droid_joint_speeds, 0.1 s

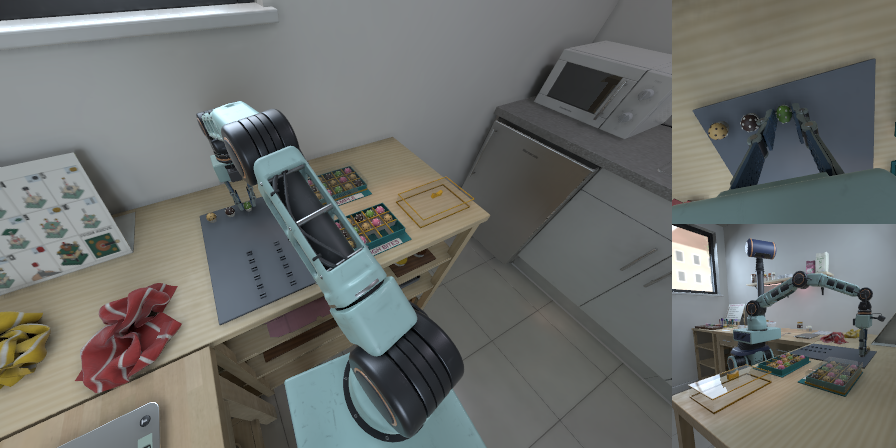R joints -17 59 -3 53 2 67 10, 674 177 43, 1 -1 -100, 9 -100 1, 28. Torso joints 393. Base. Camera -7 107 627, 62 -23 -75, -35 -93 0

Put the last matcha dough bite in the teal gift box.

[0.00, -0.14, 0.00, -0.03, 0.00, 0.16, 0.00, 0.81, 0.001, 0.000, 0.000, 0.00]
